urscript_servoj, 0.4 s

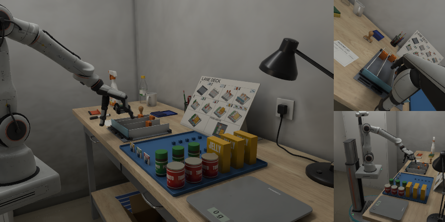R joints -16 -5 128 -57 34 56, 568 74 77, 5 -8 -100, 97 -23 7, 98, tips 22 -16 175, 22 148 176, 9 60 109, -14 58 94, -30 56 84. Torso joints 475. Base. Camera -159 -1023 423, 68 70 -23, 71 -70 -2
servoj([-0.2800, -0.0844, 2.2339, -0.9863, 0.6007, 0.9798])
rq_move(71)
set_thumb([0.022, -0.016, 0.175])
set_index([0.022, 0.148, 0.176])
set_middle([0.009, 0.060, 0.109])
set_ring([-0.014, 0.058, 0.094])
set_little([-0.030, 0.056, 0.084])
set_torso([0.475])
set_base([0.000, 0.000, 0.0000])

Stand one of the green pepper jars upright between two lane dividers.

servoj([-0.2712, -0.1028, 2.2244, -0.9574, 0.6237, 0.9326])
rq_move(98)
set_thumb([0.021, -0.005, 0.176])
set_index([0.022, 0.131, 0.178])
set_middle([0.008, 0.062, 0.105])
set_ring([-0.014, 0.058, 0.093])
set_base([0.000, 0.000, -0.0001])
